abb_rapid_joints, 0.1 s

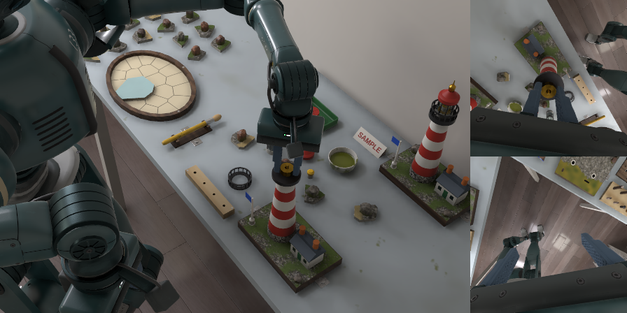R joints -6 123 19 118 -56 83 -146, 347 -333 1176, 0 0 -100, 0 -100 0, 110. L joints 88 30 -87 93 -91 92 -25, 481 107 1030, 0 0 -100, -100 -3 0, 25. Torso joints 460. Base. Camera 583 -626 1850, -18 66 -73, 97 26 -1
T_ROB_R: MoveAbsJ [-6.4,123.4,18.7,118.1,-55.8,83.3,-146.4], vmax, fine, tool0;
T_ROB_R: g_MoveTo 110.0;
T_ROB_L: MoveAbsJ [88.3,29.8,-87.3,93.2,-91.4,92.1,-25.0], vmax, fine, tool0;
T_ROB_L: g_MoveTo 24.5;
Set_torso [460.2];
Set_base [0.0,0.0,0.0];

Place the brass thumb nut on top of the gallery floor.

T_ROB_R: MoveAbsJ [-6.5,123.5,18.8,118.1,-55.8,83.2,-146.4], vmax, fine, tool0;
T_ROB_L: MoveAbsJ [88.1,29.8,-87.2,92.9,-91.2,92.3,-52.8], vmax, fine, tool0;
T_ROB_L: g_MoveTo 15.1;
Set_base [-0.1,-0.2,0.0];
